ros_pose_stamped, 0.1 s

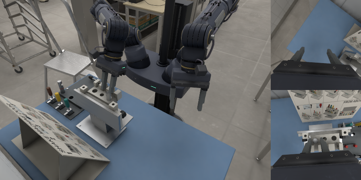R 565 74 238, 34 0 -94, 0 -100 0, 29. L 496 368 266, 29 17 -94, 50 -86 0, 80. Base. Camera 942 491 710, -60 -45 -66, -60 80 0
right_pose: {position: {x: 0.5646, y: 0.0743, z: 0.2380}, orientation: {x: 0.985, y: -0.001, z: 0.172, w: 0.000}}
right_gripper: {position: 0.0294}
left_pose: {position: {x: 0.4962, y: 0.3676, z: 0.2664}, orientation: {x: -0.951, y: -0.257, z: -0.166, w: 0.045}}
left_gripper: {position: 0.0799}
base: {forward: 0.0000, left: 0.0000, turn_left: 0.000}

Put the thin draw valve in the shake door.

right_pose: {position: {x: 0.5637, y: 0.0457, z: 0.2627}, orientation: {x: 0.985, y: -0.001, z: 0.172, w: 0.000}}
left_pose: {position: {x: 0.4960, y: 0.3680, z: 0.2663}, orientation: {x: -0.951, y: -0.257, z: -0.166, w: 0.045}}
base: {forward: 0.0001, left: -0.0002, turn_left: 0.000}
